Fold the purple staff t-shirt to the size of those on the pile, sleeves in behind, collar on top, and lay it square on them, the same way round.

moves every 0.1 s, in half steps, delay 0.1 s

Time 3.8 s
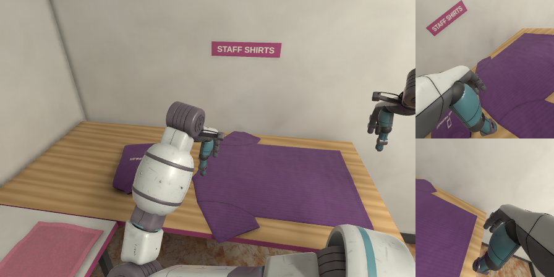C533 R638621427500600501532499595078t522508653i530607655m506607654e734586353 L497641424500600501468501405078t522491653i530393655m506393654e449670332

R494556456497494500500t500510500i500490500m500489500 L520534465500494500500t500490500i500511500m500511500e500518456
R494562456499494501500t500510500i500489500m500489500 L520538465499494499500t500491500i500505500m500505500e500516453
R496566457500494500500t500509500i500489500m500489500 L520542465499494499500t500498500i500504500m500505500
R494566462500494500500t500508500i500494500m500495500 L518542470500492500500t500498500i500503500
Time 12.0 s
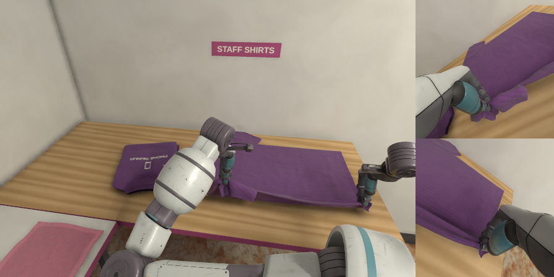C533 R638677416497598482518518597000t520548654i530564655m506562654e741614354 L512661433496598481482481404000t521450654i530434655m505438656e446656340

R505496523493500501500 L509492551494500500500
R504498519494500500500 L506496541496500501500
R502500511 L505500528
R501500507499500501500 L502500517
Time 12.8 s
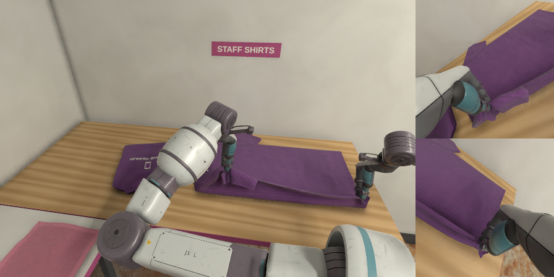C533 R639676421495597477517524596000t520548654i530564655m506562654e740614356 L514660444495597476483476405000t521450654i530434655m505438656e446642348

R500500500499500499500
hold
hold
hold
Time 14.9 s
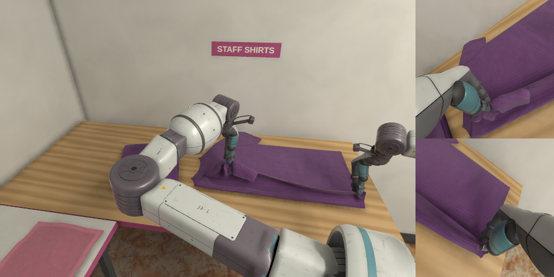C533 R641680431493593464517536592000t520548654i530564655m506562654e736618360 L518668466493593463483462409000t521450654i530434655m505438656e454608366

R502520520490500501500 L507550543493500501500
R502520517491500503500 L506550538493500501500
R504522516493500501500 L505550531493500501500
R502520511493500501500 L505546523493500501500
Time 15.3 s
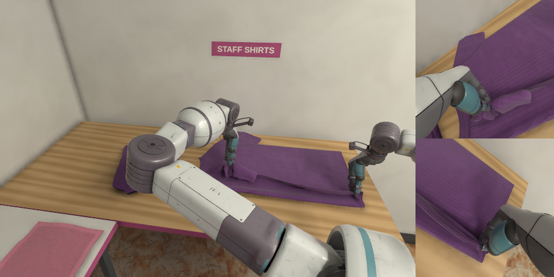C533 R641684434492591458516542589000t520548654i530564655m506562654e733621362 L519678474492590457484457411000t521450654i530434655m505438656e462601376

R501516510493500501500e493504507 L504540516493500501500
R500512506 L501532510
R500508503497500500500 L500522506497498500500
R500504500 L500512503
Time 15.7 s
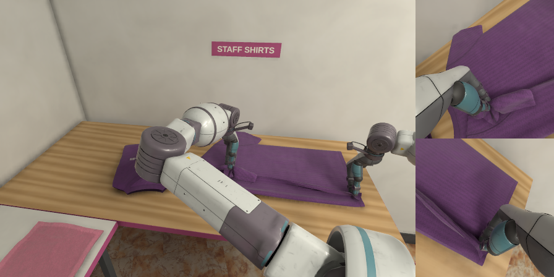C533 R641686435492589455516546588000t520548654i530564655m506562654e732622364 L520684476492588454484453413000t521450654i530434655m505438656e466600381

L501504501500500500500
R501502501 L500502500
hold
hold
hold
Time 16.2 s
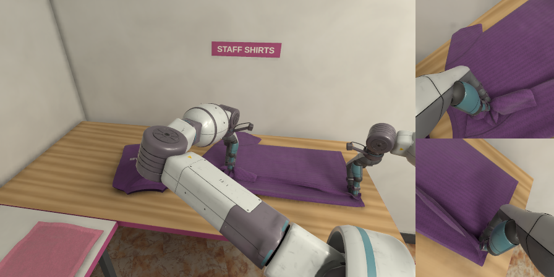C533 R641687435492589455516546587000t520548654i530564655m506562654e732622364 L520685476492588454484453413000t521450654i530434655m505438656e466600381

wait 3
Rt505530487i499480491m500494496 L500502500t504469486i499519491m502508494
R500502503501500499500t503509495i500503500m500508499 Lt502494495i500497498m501491498
R501502504503500500500t501486499i501517500m500517501 L500504500t500519500i500479500m500471502
R501502504504500499500t502478500i501521500m500521501 L500504500t500526500i499475500m500477500
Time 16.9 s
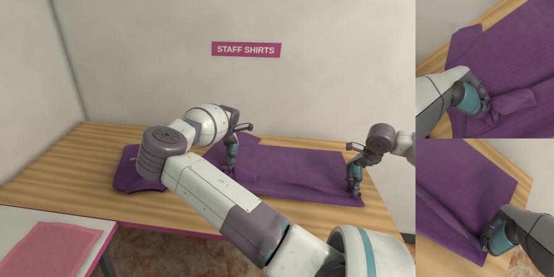C533 R641687436492589456516545588001t521549652i530569656m506570653e732622364 L520685476492588454484453413004t522451652i530428654m505427655e466600381

R503500506506500500500t501476501i500521499m500517501 L500502503503500500500t500529501i499477500m501484499
R500498508507500499500t500488500i500511499m500511500 L501498507507500499500t500514499i500490499m501491498
R501496510507500499500t500497500i500506499m500505500 L501496510507500499500t500505500m500494500
R500498508507500499500i500503500 L501496510507500499500
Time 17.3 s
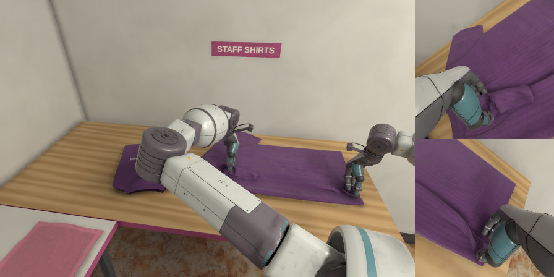C533 R642687438493591460516541590041t521527653i530588654m506588654e732621363 L520685478492590457484456412050t522478653i530407654m506408654e465600380

R503498509507500499500i500501500 L501496510507500499500
R503498509507500499500t500501500i500499500 L503496509507500499500
R500496508507500499500 L503496509507500499500
R501496510507500499500t500503500m500499500 L501496510509500497500
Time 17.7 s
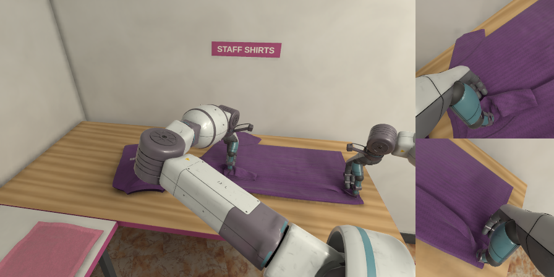C533 R642686439494593464517537592041t522527653i530589654m506588654e732621363 L521685480493592461483460410051t522478654i530407654m506407655e465601380

R502494514510500499500t500507499i500497500m500498500 L502494514510500499500
R503492521511500498500t500499500i500500501m500500501 L502492520510500499500
R503492524511500498500m500501500 L505490523511500498500
R503494524511500498500t500496501i500501500 L503490524511500498500
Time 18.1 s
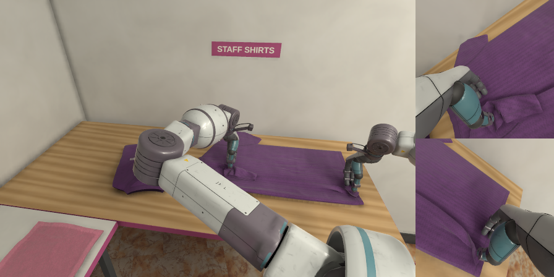C533 R643685443495595470517530594037t522530653i530588655m506588655e733620363 L521683483494594467483466407051t522478654i530407654m506407655e464601379

R505494523513500499500 L503492524511500498500
R503490524513500499500 L505490523511500498500
R505484528511500498500 L503484521514500498500
R504478534511500498500 L503478521514500498500
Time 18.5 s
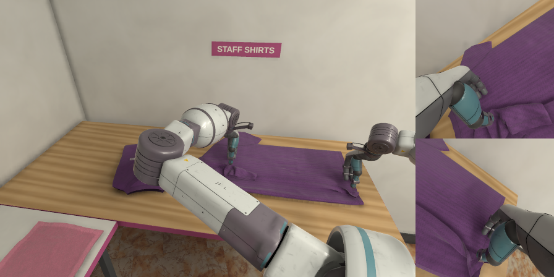C533 R644683449496598479518522596041t521527653i530588655m506588654e732619363 L522681489496597476482475405051t522478654i530406654m506407655e464601379

R506472536513500499500 L503476521514500498500
R507472537514500498500 L503476521514500498500
R509472539514500498500 L505474523516500496500
R506472538513500499500 L503474521514500498500
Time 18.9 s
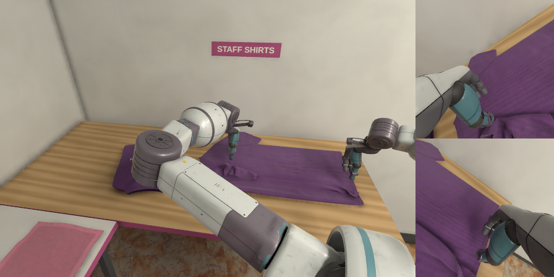C533 R645678456498599486518514597041t522527653i530588655m506588654e732618364 L523676493497599484482484403051t522478654i530406654m506407655e463601378

R505474531510500499500 L502478517511500498500
R503480524507500499500 L502482511507500499500
R502488514 L501490507
R501496507
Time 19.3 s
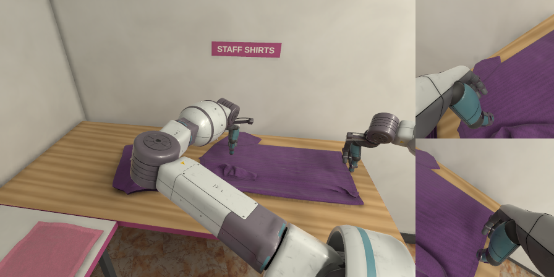C533 R646673463499600493518508598041t522527653i530588655m506588654e730616364 L524672497499600491482491402051t522478654i530406654m506407655e463601377

hold
hold
B501500500
B510502500
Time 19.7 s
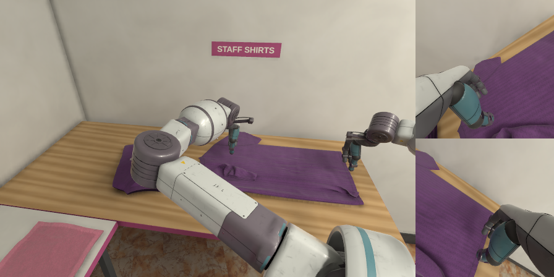C533 R646673463499600493518507598041t522527653i530588655m506588654e730616365 L524672497499600491482491402051t522478654i530406654m506407655e463601377

B524504500
R501504504500500500500 B538507500
B542508500
B537507500
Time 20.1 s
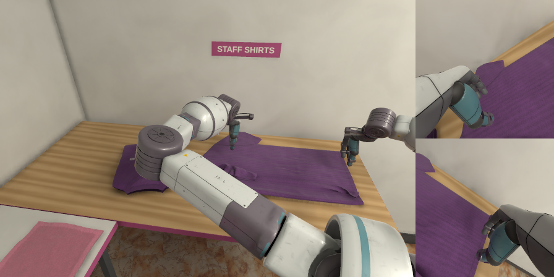C533 R649673475499600493518507598041t522527653i530588655m506588654e733616377 L526672510499600491482491402051t522478654i530406654m506407655e465601390

B521504500
hold
L499488487503500500500
hold
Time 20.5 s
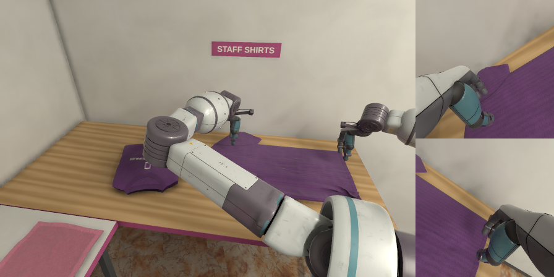C533 R649673481499600493518507598041t522527653i530588655m506588654e733616383 L527672515499600491482491402051t522478654i530406654m506407655e466601395

hold
hold
hold
hold
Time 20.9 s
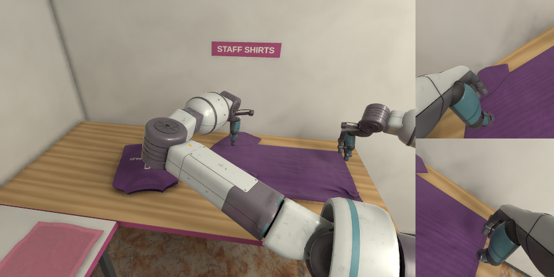C533 R650674481499600493518507598041t522527653i530588655m506588654e733616382 L527673515498600491482491402051t522478654i530406654m506407655e466601395

hold
hold
hold
R500502503500502500500t500502500i500498500m500498500 L500502503500502500500t500497500i500501501m500502500
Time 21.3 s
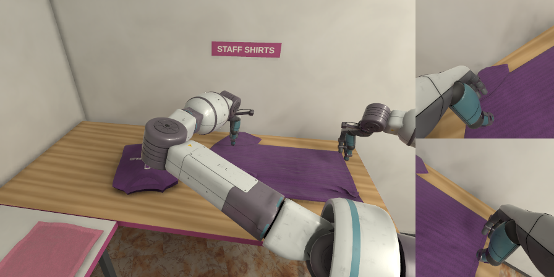C533 R649673481499600493518507598041t522527653i530588655m506588654e733616382 L527672515499600491482491402051t522478654i530406654m506407655e466601395

R500500503500504500500t500505499m500499500 L501500501501504501500t500496499i500500501m500501499
R500498506500508500500t500502500i500499500 L503498506503510500500t500491499i500503500m500503500
R500498508501514499500i500499500m500499500 L504500507504514502500t500499500m500501500
R501500513501520499500 L504502513506518503500t500497500i500504499m500501500
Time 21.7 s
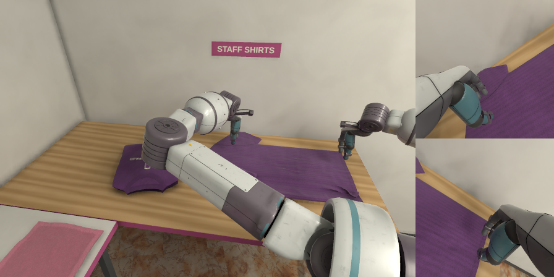C533 R650673482498600493524507597036t522530653i530586654m506587654e732615383 L527672516497600493476493403042t522471653i530409655m506409654e466601395

R501502516501522499500 L504502516507524504500t500503500i500501500
R502500520504528499500 L506500519508528503500
R502500520504532499500 L506500521508532503500
R501500521503532497500 L506500521510534505500
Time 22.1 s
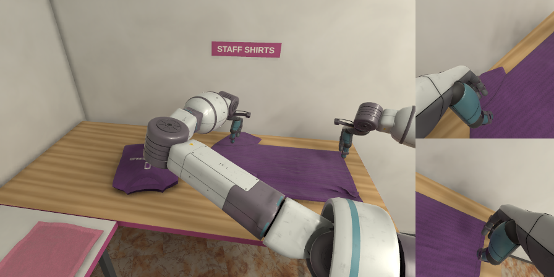C533 R650673485498600496542505591036t522530653i530586654m506586654e727615387 L528672520494600499458497409044t522474653i530410655m506410654e467601397

R502502523503534497500 L505502523510534505500
R501502524503534497500 L508504523511534503500
R502502523503534497500 L508502523510534502500
R502502523503534497500 L508502523510534505500
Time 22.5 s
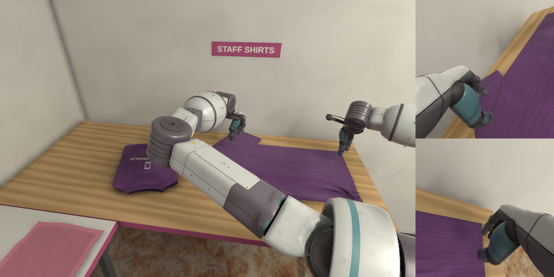C533 R650673490498600498562503578036t522530653i530586654m506586654e720614391 L530673525492599508437501422044t522474653i530410655m506410654e469603400

R501504521503534497500 L506502524510534505500
R502504523503534497500 L506504524510534505500
R502504523503532497500 L506504524510534505500
R503502521503532497500 L506504524510534505500
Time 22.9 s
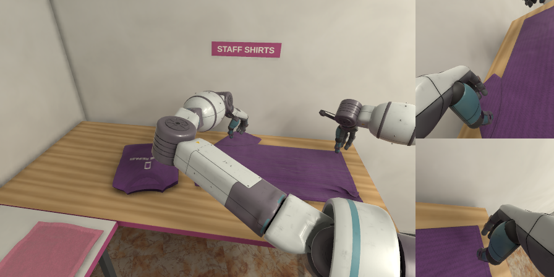C533 R651674494498600500577501563036t522530653i530586654m506586654e714615395 L531673529491598516422503437044t522474653i530410655m506410654e471604403

R502504520503534497500 L506504524510534505500
R502504523504534499500 L506504524510536505500
R502504523504534499500 L508504526510536505500
R502504523503534497500 L506506527510534505500
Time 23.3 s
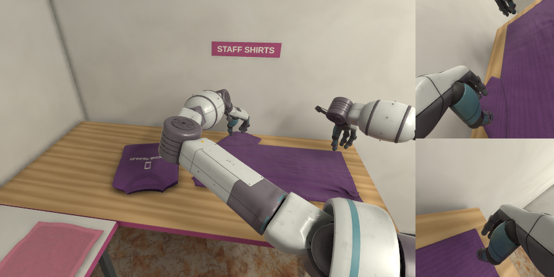C533 R652675499499600503591500541036t522530653i530586654m506586654e703616400 L533674535493596526408504462044t522474653i530410655m506410654e476607409

R501504521503534497500 L506506527508532503500
R502508523503532497500 L505508526510532502500
R503510521501530499500 L503512527508530500500
R503514521501528499500 L506516527508528500500
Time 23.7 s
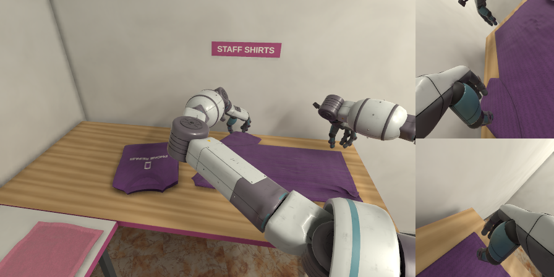C533 R652676504501600504598499519036t522530653i530586654m506586654e692618404 L535675541499594533401504484044t522474653i530410655m506410654e482611415

R503516521503528497500 L506520530507528499500
R503522521502528496500 L506524530507528499500
R502524523500528497500 L503528530508526500500
R502524520501526499500 L505528526508524500500
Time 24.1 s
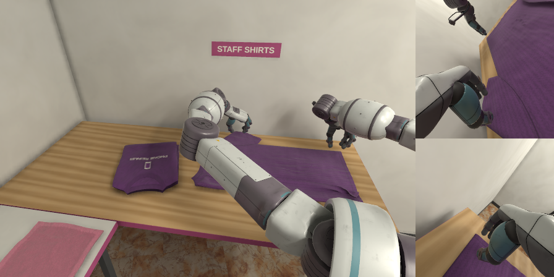C533 R653680508503600504600497498036t522530653i530586654m506586654e680622406 L536679547506592538400505504044t522474653i530410655m506410654e491616423

R502522517501522499500 L505524523506522500500
R504518513501518499500 L504518519504518502500
R502514511501514499500 L502514514503514500500
R501508507501510499500 L501510510503508500500
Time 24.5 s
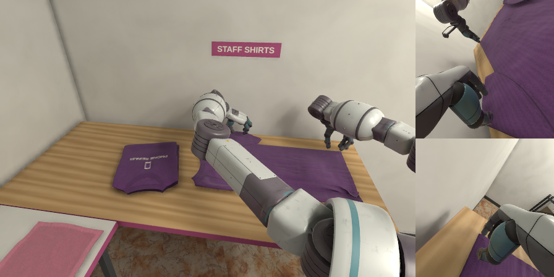C533 R654684511503600504599497485036t522530653i530586654m506586654e670625408 L537684551512591540402505518044t522474653i530410655m506410654e500621429

R498504504501506499500 L501504507503504500500
L500502503501502501500
hold
hold
